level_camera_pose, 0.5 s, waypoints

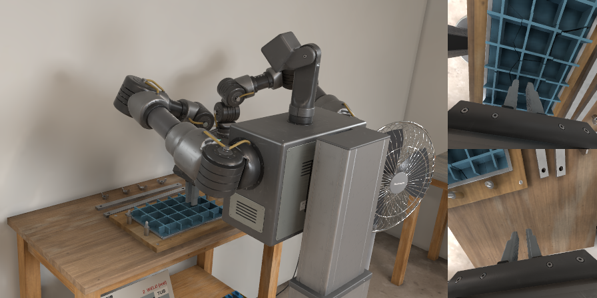R 51 707 1809, 0 100 0, -69 0 72, 17. L -46 743 1578, 0 100 1, -69 -1 72, 17. Base. Camera 808, 3 33 94, 100 -8 0
R513677702500600500431500572017 L488686644500600501431499572017 B500500500

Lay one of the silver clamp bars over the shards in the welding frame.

L454688665500600500427500569034
